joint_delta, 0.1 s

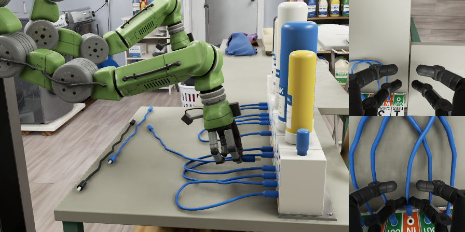R joints -3 16 39 50 143 109 62, 660 -179 38, 27 -3 -96, 9 100 0, 26, tips 18 -21 130, 18 21 130, -18 10 144, -18 -8 143. L joints 32 -20 78 64 60 -135 -67, 484 398 134, 30 0 -96, 0 100 0, 26, tips 18 21 131, 18 -21 130, -18 -16 146, -18 16 146. Torso joints 677. Base. Camera 709 -1188 463, -17 94 -29, 98 17 -4

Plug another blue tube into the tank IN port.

R505527477481519475496499t500501500i500500501m500482491r500514493 L500500501500501499500499t500500500i500500500m500500500r500500500 B500500500
